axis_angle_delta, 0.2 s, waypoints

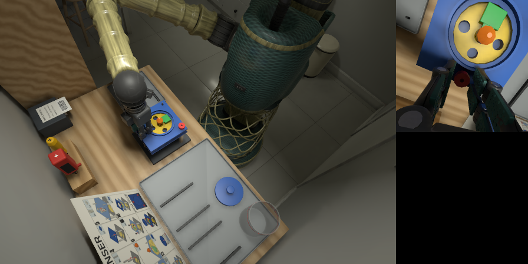R 690 -147 163, 0 0 -100, 11 99 0, 31. Camera 916 192 879, -42 -22 -88, -60 80 9

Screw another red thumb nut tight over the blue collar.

position: 0.0 0.0 0.0; rotation: 0.01 0.01 -1.00 4.3; gripper: 1.4
